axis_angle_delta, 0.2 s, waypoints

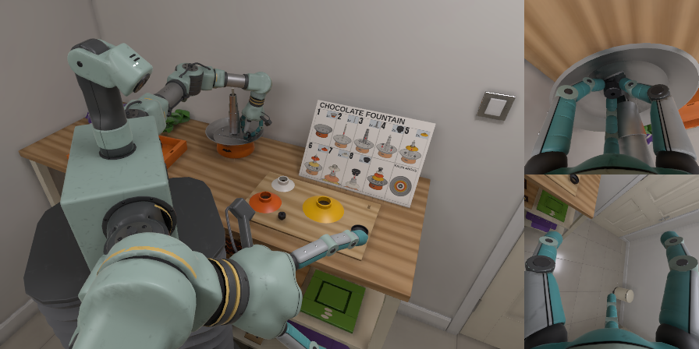R 258 -404 446, 80 19 -57, 46 -81 36, 142, tips 0 -82 147, 71 41 147, -71 41 147. L 462 598 93, -19 17 -97, -60 -80 -2, 24, tips 0 21 147, 17 -10 147, -17 -10 147. Camera 103 -636 820, 26 76 -59, 95 -32 0

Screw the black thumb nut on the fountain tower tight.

right position: 0.0 0.0 0.0; rotation: -0.92 0.38 -0.09 0.1
left position: 0.0 0.0 -0.1; rotation: -0.19 0.17 -0.97 9.2; gripper: 0.7; thumb: 0.0 -0.9 -0.4; index: -1.0 0.7 -0.5; middle: 1.0 0.6 -0.5
